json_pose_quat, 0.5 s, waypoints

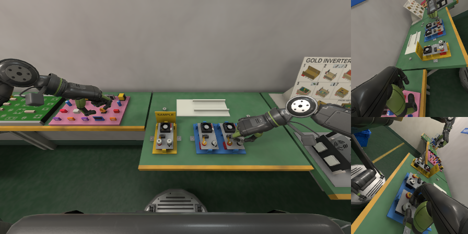R 341 -279 49, -1 -1 -100, 7 100 -1, 6, tips 17 31 107, 18 61 108, 7 44 64, -10 41 57, -21 40 52. L 420 303 149, 0 0 -100, -57 82 0, 15, tips 17 -26 106, 17 -68 108, 6 -44 74, -10 -40 66, -21 -39 60. Base. Head 0 50. Camera 98 0 499, 64 0 -77, 0 -100 0
{"right": {"position": [0.341, -0.279, 0.049], "rotation": [0.005, -0.037, -0.999, 0.004], "gripper": 0.006, "thumb": [0.017, 0.031, 0.107], "index": [0.018, 0.061, 0.108], "middle": [0.007, 0.044, 0.064], "ring": [-0.010, 0.041, 0.057], "little": [-0.021, 0.040, 0.052]}, "left": {"position": [0.420, 0.303, 0.149], "rotation": [0.002, 0.299, -0.954, 0.000], "gripper": 0.015, "thumb": [0.017, -0.026, 0.106], "index": [0.017, -0.068, 0.108], "middle": [0.006, -0.044, 0.074], "ring": [-0.010, -0.040, 0.066], "little": [-0.021, -0.039, 0.060]}, "base": [0.000, 0.000, 0.000], "head": [-0.002, 0.872]}

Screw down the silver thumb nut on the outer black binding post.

{"right": {"position": [0.339, -0.282, 0.049], "rotation": [-0.001, -0.447, -0.895, 0.002], "gripper": 0.000, "thumb": [0.018, 0.038, 0.104], "index": [0.019, 0.053, 0.104], "middle": [0.007, 0.044, 0.063], "ring": [-0.011, 0.042, 0.056], "little": [-0.021, 0.041, 0.051]}, "left": {"little": [-0.021, -0.039, 0.059]}}
